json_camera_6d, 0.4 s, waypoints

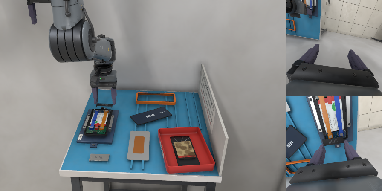R -150 20 1176, -1 87 49, -100 -3 3, 61. L -366 -286 1145, -2 87 49, -100 -3 3, 94. Base. Camera 655, 2 -87 -49
{"right": {"position": [-0.150, 0.020, 1.176], "rotation": [-0.040, 0.490, -0.871, -0.999, -0.031, 0.028], "gripper": 0.061}, "left": {"position": [-0.366, -0.286, 1.145], "rotation": [-0.041, 0.487, -0.873, -0.999, -0.033, 0.028], "gripper": 0.094}, "base": [0.000, 0.000, 0.000]}

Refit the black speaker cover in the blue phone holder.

{"right": {"position": [-0.161, 0.028, 1.171], "rotation": [-0.040, 0.491, -0.870, -0.999, -0.033, 0.028], "gripper": 0.051}, "left": {"position": [-0.366, -0.286, 1.146], "rotation": [-0.041, 0.488, -0.872, -0.999, -0.033, 0.028], "gripper": 0.094}, "base": [0.000, 0.000, 0.000]}
